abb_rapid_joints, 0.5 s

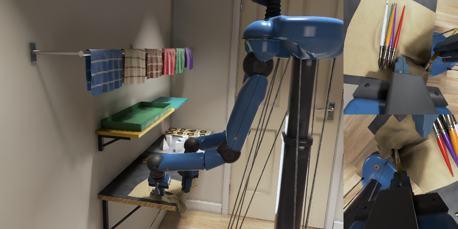R joints -46 6 83 -1 -83 -13, 372 80 783, 9 6 -99, 86 -51 5, 10. L joints 5 8 74 31 -86 -99, 476 133 778, 0 -51 -86, -100 2 -1, 0. Torso joints 738. Base. Camera 106 1441 1468, 24 -95 -22, -97 -25 2
T_ROB_R: MoveAbsJ [-46.1,6.1,83.4,-1.5,-83.4,-13.4], vmax, fine, tool0;
T_ROB_R: g_MoveTo 10.4;
T_ROB_L: MoveAbsJ [4.6,8.3,74.2,30.7,-86.2,-99.2], vmax, fine, tool0;
T_ROB_L: g_MoveTo 0.0;
Set_torso [737.7];
Set_base [0.0,0.0,0.0];

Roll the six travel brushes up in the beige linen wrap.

T_ROB_R: MoveAbsJ [-44.2,6.8,82.2,-0.8,-81.2,-29.2], vmax, fine, tool0;
T_ROB_R: g_MoveTo 0.0;
T_ROB_L: MoveAbsJ [4.6,8.5,73.5,30.6,-85.7,-99.3], vmax, fine, tool0;
